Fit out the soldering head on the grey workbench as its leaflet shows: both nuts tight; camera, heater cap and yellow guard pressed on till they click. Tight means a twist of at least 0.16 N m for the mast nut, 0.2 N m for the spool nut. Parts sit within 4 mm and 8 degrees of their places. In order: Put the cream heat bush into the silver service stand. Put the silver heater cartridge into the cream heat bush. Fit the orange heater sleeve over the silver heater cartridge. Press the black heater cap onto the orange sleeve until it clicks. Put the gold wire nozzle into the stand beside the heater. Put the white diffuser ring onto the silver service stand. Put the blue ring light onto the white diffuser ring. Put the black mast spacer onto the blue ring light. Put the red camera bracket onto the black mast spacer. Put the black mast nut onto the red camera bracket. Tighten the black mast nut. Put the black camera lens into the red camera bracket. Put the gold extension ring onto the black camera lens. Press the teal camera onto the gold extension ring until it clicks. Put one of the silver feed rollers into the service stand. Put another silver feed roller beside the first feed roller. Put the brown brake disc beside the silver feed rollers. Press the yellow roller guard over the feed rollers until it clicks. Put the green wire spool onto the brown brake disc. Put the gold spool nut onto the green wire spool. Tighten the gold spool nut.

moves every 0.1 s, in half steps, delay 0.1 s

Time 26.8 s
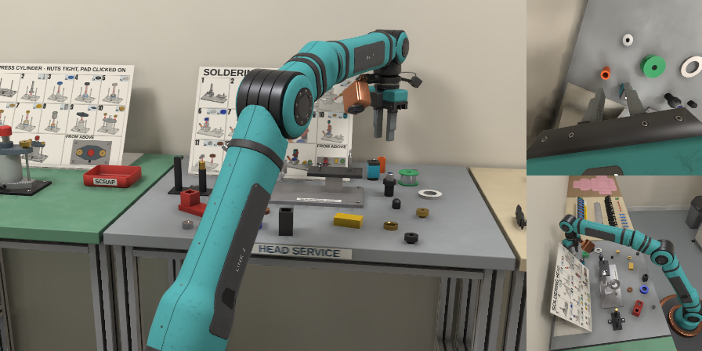C517 R579597648500600500552499415035

R498528509
hold
hold
hold
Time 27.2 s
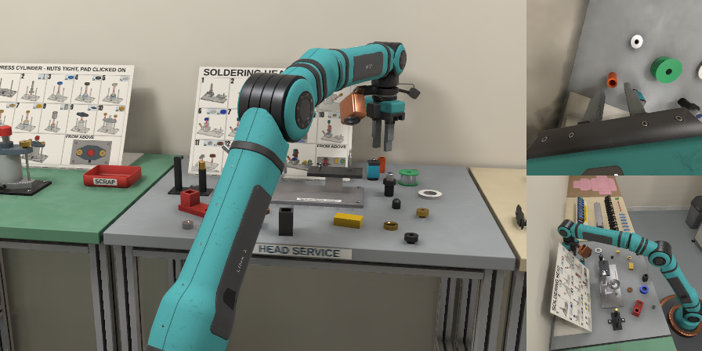C517 R578603651501600500549500413035

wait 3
R498498500
R496498501
hold
hold
